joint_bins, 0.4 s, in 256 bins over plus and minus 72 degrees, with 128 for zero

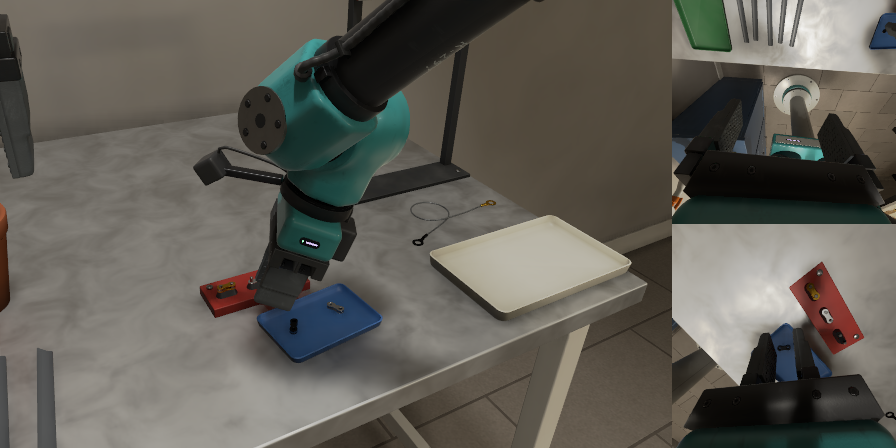R joints -20 55 87 -5 31 -47, 699 15 56, 12 33 -94, 94 -34 0, 24. L joints -12 20 105 -22 61 24, 561 255 291, 0 0 -100, 0 -100 0, 94. Camera 226 173 423, 78 -37 -51, -40 -92 4

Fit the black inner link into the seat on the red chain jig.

129 127 132 128 123 131 64 128 128 128 128 128 128 255
